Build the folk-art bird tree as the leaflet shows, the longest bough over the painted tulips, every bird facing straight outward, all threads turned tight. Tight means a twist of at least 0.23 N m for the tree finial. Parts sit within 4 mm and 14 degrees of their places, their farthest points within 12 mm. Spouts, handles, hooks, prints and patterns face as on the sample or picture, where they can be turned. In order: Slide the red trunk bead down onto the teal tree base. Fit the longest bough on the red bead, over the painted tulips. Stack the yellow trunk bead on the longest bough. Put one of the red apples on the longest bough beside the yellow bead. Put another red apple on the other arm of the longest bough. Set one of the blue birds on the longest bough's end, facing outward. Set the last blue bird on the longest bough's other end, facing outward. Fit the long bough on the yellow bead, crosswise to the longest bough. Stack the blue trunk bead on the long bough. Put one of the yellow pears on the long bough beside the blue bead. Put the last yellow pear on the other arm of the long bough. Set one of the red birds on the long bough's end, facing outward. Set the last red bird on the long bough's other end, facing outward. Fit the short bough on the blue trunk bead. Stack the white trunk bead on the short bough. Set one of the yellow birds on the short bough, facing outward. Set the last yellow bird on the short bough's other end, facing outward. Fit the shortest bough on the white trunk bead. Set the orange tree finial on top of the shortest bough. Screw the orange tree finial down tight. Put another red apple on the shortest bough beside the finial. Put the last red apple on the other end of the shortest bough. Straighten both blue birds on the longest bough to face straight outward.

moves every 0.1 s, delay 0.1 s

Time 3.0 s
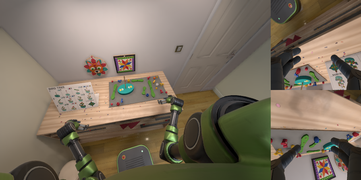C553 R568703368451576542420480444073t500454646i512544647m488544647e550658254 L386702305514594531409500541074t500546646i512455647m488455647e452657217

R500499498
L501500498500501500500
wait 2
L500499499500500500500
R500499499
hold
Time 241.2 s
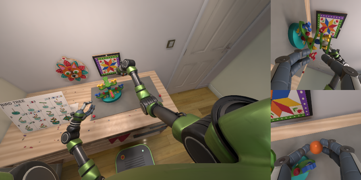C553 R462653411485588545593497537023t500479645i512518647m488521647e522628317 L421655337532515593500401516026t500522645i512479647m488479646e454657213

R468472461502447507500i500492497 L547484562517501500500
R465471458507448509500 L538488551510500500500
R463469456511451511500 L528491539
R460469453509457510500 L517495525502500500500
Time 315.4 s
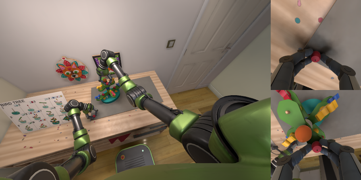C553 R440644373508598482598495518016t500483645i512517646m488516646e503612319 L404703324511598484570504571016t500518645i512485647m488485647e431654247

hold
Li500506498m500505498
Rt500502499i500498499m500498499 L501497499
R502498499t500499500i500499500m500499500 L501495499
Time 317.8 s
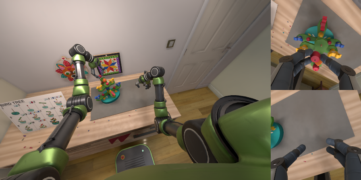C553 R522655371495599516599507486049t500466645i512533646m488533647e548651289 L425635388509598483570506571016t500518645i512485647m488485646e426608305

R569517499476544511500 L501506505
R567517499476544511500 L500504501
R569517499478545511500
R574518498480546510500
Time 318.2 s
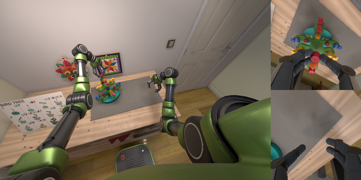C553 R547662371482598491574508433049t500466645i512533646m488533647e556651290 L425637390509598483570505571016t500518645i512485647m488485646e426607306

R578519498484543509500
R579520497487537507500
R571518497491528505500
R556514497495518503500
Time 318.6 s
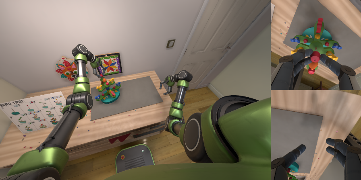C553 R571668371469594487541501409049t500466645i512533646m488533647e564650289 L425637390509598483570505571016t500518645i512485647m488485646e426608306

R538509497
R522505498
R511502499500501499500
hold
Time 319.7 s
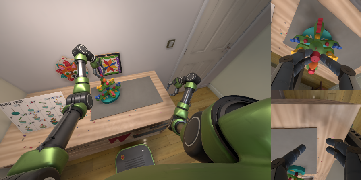C553 R580670371468594487536500407049t500466645i512533646m488533647e568649289 L425637390509598483570505571016t500518645i512485647m488485646e426607306

R497499498 L498499497
hold
L499499498
R499499499
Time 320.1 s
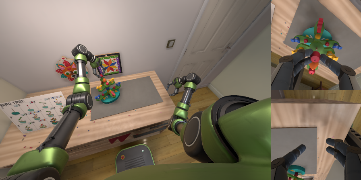C553 R579670371468594487536500407049t500466645i512533646m488533647e568650289 L425637390509598483570505571016t500518645i512485647m488485646e426608306

hold
L500500499
L499503499500500499500
L499506500
L499508499
L499509499500500499500
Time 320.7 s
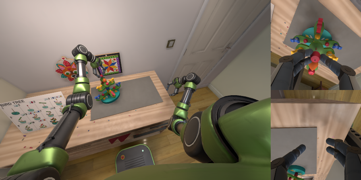C553 R579670371468594487536500407049t500466645i512533646m488533647e568650289 L425639390510598483570505571016t500518645i512485647m488485646e426608306

L499508498
L499508498
L499507498
L499507498
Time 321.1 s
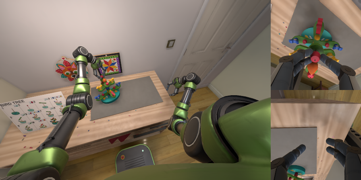C553 R579670371468594487536500407049t500466645i512533646m488533647e568649289 L425641390511598483570505571016t500518645i512485647m488485646e425608305

L499506498
L499504498
L499502498
hold
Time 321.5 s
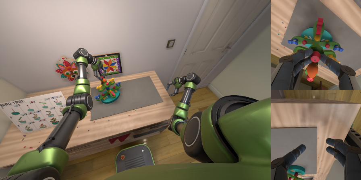C553 R579670371468594487536500407049t500466645i512533646m488533647e568649289 L425644390511598483570505571016t500518645i512485647m488485646e425609305

hold
hold
Lt500496499i500503499m500503499
L499498498t500499500i500501500m500501500
Lt500501500i500499500m500499500
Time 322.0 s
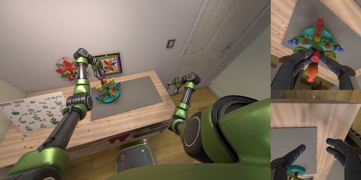C553 R579670371468594487536500407049t500466645i512533646m488533647e568650289 L425644390511598483570505571018t500518646i512484647m488484647e425609305

L499497498t500502500i500498500m500497500
L499496498t500503500i500496500m500496500
L499492498t500505500i500493500m500494500
L497483496t500507500i500492500m500493500
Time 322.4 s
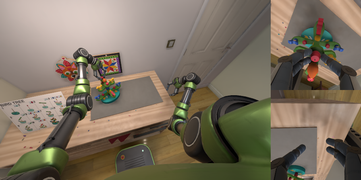C553 R579670371468594487536500407049t500466645i512533646m488533647e568649289 L425643390511598483570505571024t500521646i512481647m488480647e425609305

L492474491501499500500t500505500
L475474476501494500500
L456481459501487500500
L441492446500479500500
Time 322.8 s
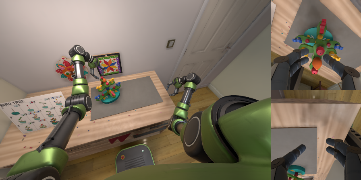C553 R579670371468594487536500407049t500466645i512533646m488533647e567649289 L418635384511598485566504575035t500526646i512475647m488475647e422612302

L435499440500474500500
L436503440499473500500
L440504444499476499500
L452503454499483499500
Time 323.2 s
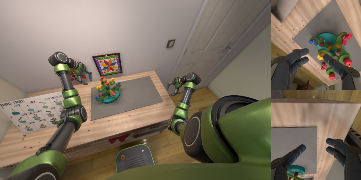C553 R579670371468594487536500407049t500466645i512533646m488533647e568649289 L399635366515598489542503591035t500526646i512475647m488475647e414625289

L465502467499489500500
L479501479
L488500488
hold
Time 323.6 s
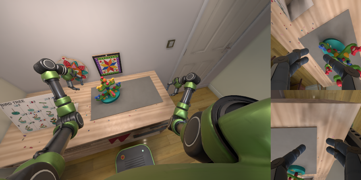C553 R579670371468594487536500407049t500466645i512533646m488533647e568649289 L389636357517598490533504594035t500526646i512475647m488475647e410629284

L498499497
hold
hold
R494499500t500508500i500492500m500492500 L502502496502502500500t500497499i500503499m500502499
R487499502t500502500i500499500m500498500 L505505493504505501500t500494498i500505498m500504499
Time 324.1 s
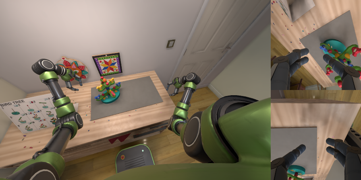C553 R578670371468594487536500407043t500470645i512530646m488530647e568649289 L389636357516598490534503594033t500525645i512476647m488476646e410629283

R473498506500499500500t500505499i500496499m500496499 L507508490509511503500t500498500i500502500m500501500
R460498509t500505500i500495500m500495500 L509510489514518505500t500496499i500503499m500503499
R443498513500497499500t500504500i500496500m500495500 L509510488520525509500t500502501i500499501m500499501
R429498517500496499500t500504501i500496501 L510510488525530513500t500498500i500502500m500502500
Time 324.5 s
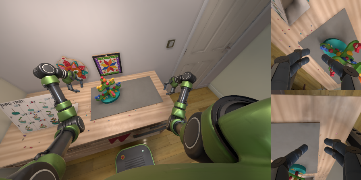C553 R565670375469594487538499407034t500474645i512526646m488525646e564650290 L391640354509600504553492585028t500522645i512478646m488478646e413635278

R420497519500494499500t500503500i500496500m500497500 L509510488527534518500t500501501i500500501m500500501
R415497521499493499500i500498500 L509509488528536522500
R414497521499491499500t500501500i500498500m500498500 L509509489526537525500
R414497521499490499500t500503500i500498500 L509509491525536528500
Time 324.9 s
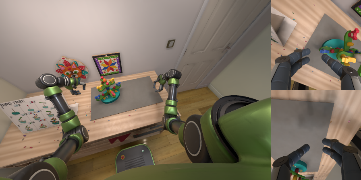C553 R541669381472594483544498410030t500476645i512524646m488523646e556649294 L394642351494595530581487558028t500523646i512478647m488478647e419644266

R414496521499489499500t500499500i500500501m500501500 L508509492523535531500
R414497521499489499500t500500501i500499500m500499500 L508509492522534533500
R414497521498489499500t500499500 L508508492519533535500
R414497521498489500500m500499500 L507508493517532537500
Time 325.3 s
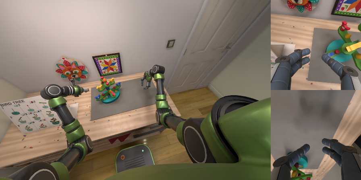C553 R513669388476594478555495417029t500477646i512523647m488522646e545644304 L396645350479579558597510522028t500523646i512478647m488478647e427651254

R414496521498490500500 L507508494515532539500
R414496522499491500500 L507509494513531540500
R414497522499492500500 L508509495509531542500
R415497521500493500500 L508509495506530543500
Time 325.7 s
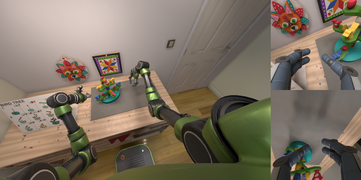C553 R481668395479594472565492424028t500477645i512522647m488522646e532633315 L398648349472555579582556490028t500523646i512478647m488478647e434655244

R420499519500494500500 L507509496503530543500
R429501517 L507509496501529543500
R447504513500498501500 L507509497498529543500
R465506509 L508509498496529544500
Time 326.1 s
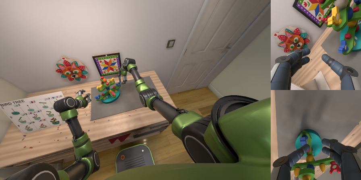C553 R460668400481594471568491428028t500477645i512522647m488522646e519617325 L400651348475543587546584472028t500523646i512478647m488478647e439657237

R482506505 L508509499493529544500
R492505502 L508509499490530543500
R498503500 L507508500487530541500
L507507501485531539500
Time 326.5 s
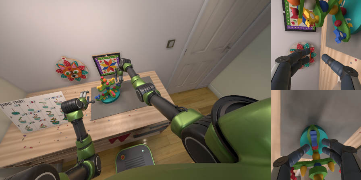C553 R455671402480594471569492428028t500477645i512522647m488522646e516612327 L402654348485542590490590457028t500523646i512478647m488478647e441657235

L506507503483532537500
L505507504481533535500
L505507505479535533500
L505506506477536531500
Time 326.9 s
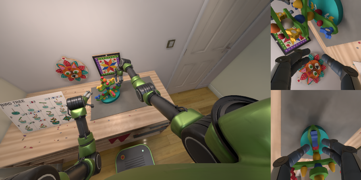C553 R455671402480594471568492428028t500477645i512522647m488522646e516612327 L404657350500559581435562455028t500523646i512478647m488478647e440656240

L504505506477538528500
L504505507477539525500
L504505508477541522500
L504505509478543519500
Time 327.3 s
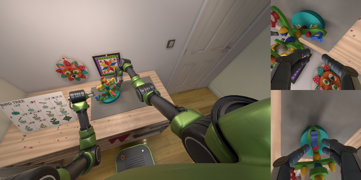C553 R455671402480594471568492428028t500477645i512522647m488522646e516612327 L406659351510577563409533474028t500523646i512478647m488478647e437654249

L504506509480546516500
L504506509482547513500
L504508510485549511500
L504509511489550509500
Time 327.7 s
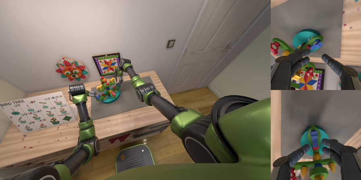C553 R455671402480594471568492428028t500477645i512522647m488522646e516612327 L407662354523591535403517520028t500523646i512478647m488478647e434651259

L505511512495550507500
L506513513501548506500
L506516512505539504500
L505517510506528503500
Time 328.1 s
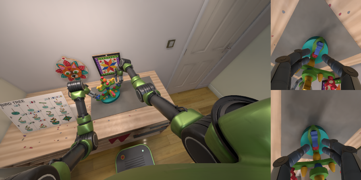C553 R455671402480594471568492428028t500477645i512522647m488522646e516612327 L409667359531594517429511570028t500523646i512478647m488478647e431649263

L504515506
L503510503503507501500
L502505501
hold
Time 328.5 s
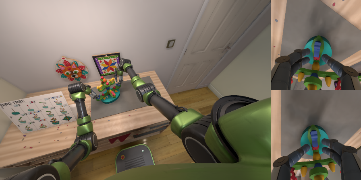C553 R455671402480594471568492428028t500477645i512522647m488522646e516612327 L410671360531593517436508576028t500523646i512478647m488478647e431649262

hold
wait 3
R502499498 L501499499
L502499499
R503499498
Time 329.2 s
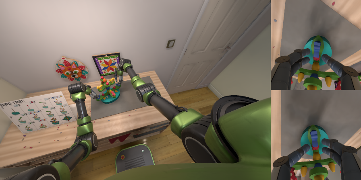C553 R455671402480594471568492428028t500477645i512522647m488522646e516613327 L410671360531593517436508576028t500523646i512478647m488478647e431649261

hold
hold
hold
R500504499 L501504500499500500500
R500509499 L502509500
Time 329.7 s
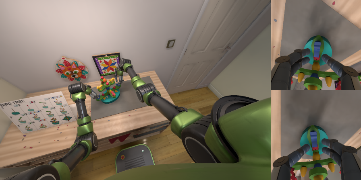C553 R456671402480594471568492428028t500477645i512522647m488522646e516613327 L410671360531593517436508576028t500523646i512478647m488478647e432649261

R500516500 L502516500499499500500
R501519499 L501519499
R501518499 L501519499
R502515498t500504500i500496500m500496500 L501515499t500495500i500505500m500505500
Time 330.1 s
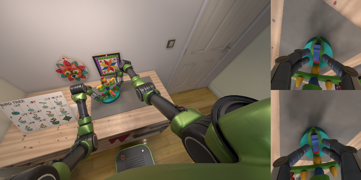C553 R455676402480594471569492428028t500477645i512522647m488522646e516611328 L411676360531594516435509576028t500523646i512478647m488478647e432650260

Ri500495500 L501509499i500506500
Rt500505500i500495500m500496500 Lt500495500i500506500m500506500
R501500498t500505500i500495500m500496500 Lt500495500i500506500m500506500
Rt500504500i500495500m500496500 Lt500495500i500506500m500506500
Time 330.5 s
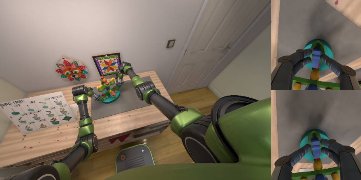C553 R455679402480594471568492428018t500482645i512517647m488518646e516610328 L411679360531594516435509576016t500517646i512484647m488484647e432650260

Rt500505500i500495500m500496500 Lt500495500i500506500m500506500
Rt500505500i500495500m500496500 Lt500498499i500502499m500501499
Rt500499500i500499500m500495500 Lt500495498i500504498m500503498
Rt500502499i500497499m500498499 Lt500493497i500505498m500505498
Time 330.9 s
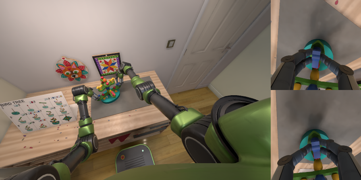C553 R455679402480594471568492428013t500484646i512514647m488515647e516610328 L411679361531594516435509576013t500516646i512486647m488486647e432650260

Rt500506497i500495497m500497498 Li500505498
Ri500496498
Ri500496499m500497499
Rm500496499
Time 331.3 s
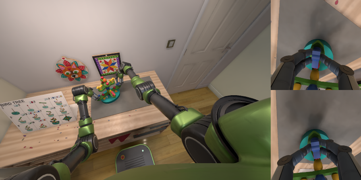C553 R455679402480594471568492428012t500485645i512514646m488515646e516610328 L411679360531594516435509576012t500515646i512487647m488486647e432650260

Ri500495499
hold
L500500499
R502498497 L500500500
L499499500
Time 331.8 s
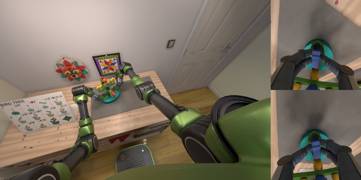C553 R455679402480594471568492428012t500485645i512514647m488514646e516610328 L411679361531594516435509576012t500515646i512487647m488486647e432650260

R502499496t500504499i500496499m500497499 Lt500496499i500504499m500504499
R502499497t500501500i500499500m500499500 Lt500499500i500502500m500501500
Rt500499500i500501500m500501500 Lt500501500i500499500m500499500
Rt500498500i500502500m500502500 Lt500502500i500498500m500498500
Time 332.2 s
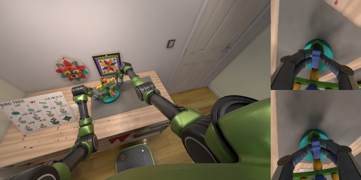C553 R456679402480594471568492428013t500484645i512514647m488515647e516611328 L410679361531594516435509576013t500516646i512486647m488486647e432650260

Rt500497500i500504500m500504500 Lt500504500i500497500m500497500
Rt500496500i500505500m500505500 Lt500505500i500496500m500496500
Rt500494500i500507500m500505500 Lt500506499i500493499m500493499
Rt500496500m500504500 Lm500495499
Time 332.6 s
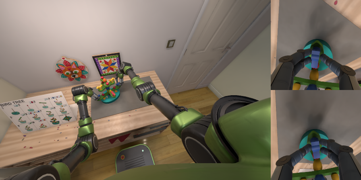C553 R456679402480594471568492428021t500481645i512518647m488519647e516611328 L410679361531594516435509576021t500520646i512482647m488482647e432650260

Rt500497500 Lt500502500
Li500499500
Ri500500499
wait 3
Rt500505500i500496500m500495500 Lt500495500i500505500m500505500
hold
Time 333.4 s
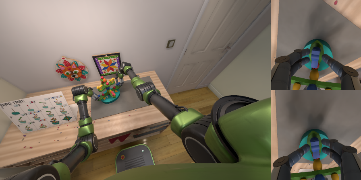C553 R456679402480594471568492428027t500478645i512521646m488521647e516611328 L410679361531594516435509576027t500522646i512479647m488478646e432650260

Ri500496500m500495500 Lt500495500i500505500
Rt500505500i500496500m500495500 Lt500495500i500505500m500505500
Rt500505500i500496500m500495500 Lt500495500i500505500m500505500
Ri500496500m500495500 Lt500495500i500505500
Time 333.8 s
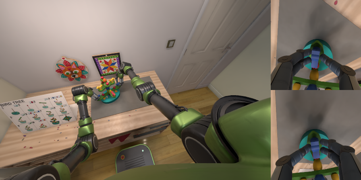C553 R456679402480594471568492428015t500483645i512516646m488515647e516611328 L410679361531594516435509576015t500516646i512485647m488484647e432650260

Rt500499500i500496500m500495500 Lt500499500i500501500m500501500
Ri500496501m500500499 Lt500496498i500503498m500502499
Ri500495500m500500499 Lt500494497i500505498m500504498
Ri500495500
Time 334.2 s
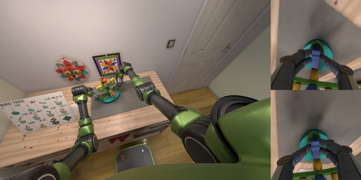C553 R456679402480594471568492428014t500482646i512513647m488514646e516611328 L410679361531594516435509576013t500514645i512485647m488485647e432650260

Rt500503499i500498499m500497500 Lm500505498
Rt500507498i500497498m500495499 Li500505498
Lm500505499
hold
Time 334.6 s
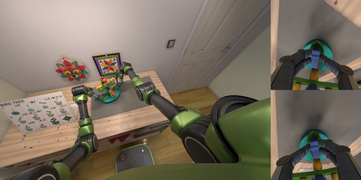C553 R456679402480594471568492428012t500483645i512512647m488513647e516611328 L410679361531594516435509576012t500514645i512485647m488485646e432650260

Ri500496498
hold
Rm500495498
hold
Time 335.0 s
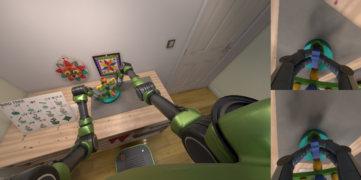C553 R456679402480594471568492428012t500483645i512512646m488513647e516611328 L410679361531594516435509576012t500514645i512486646m488485647e432650260

R501498498
R501497498 L500498499
L500497499
R501497497
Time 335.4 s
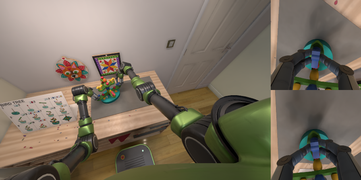C553 R456679402480594471568492428012t500483645i512512646m488512646e516611328 L410679361531594516435509576012t500514645i512486646m488485647e432650260

hold
hold
hold
hold
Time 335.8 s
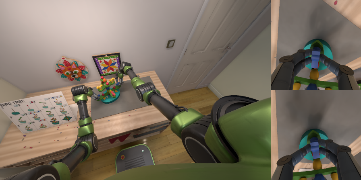C553 R456679401480594471568492428012t500483645i512512646m488512646e516611327 L410679361531594516435509576012t500514645i512486646m488485647e432650260

L501499500
R502499498 L500499500
R502499497 L500499501
L500500500
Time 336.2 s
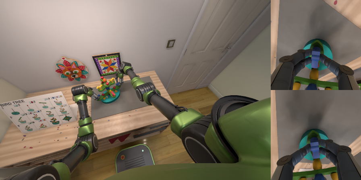C553 R456679401480594471568492428012t500483645i512512646m488512646e516612327 L410679361531594516435509576012t500514645i512485646m488485647e432650260

R502500497 L500501500
R502501498
hold
hold
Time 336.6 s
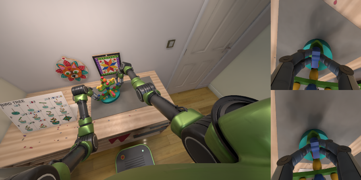C553 R456679401480594471568492428012t500483645i512512646m488512646e516612327 L410679361531594516435509576012t500514645i512485646m488485647e432650260

hold
R501499498
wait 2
Ri500497499 L501500499
Rt500504499i500498500m500496499 L501501499t500496499i500504499m500504499
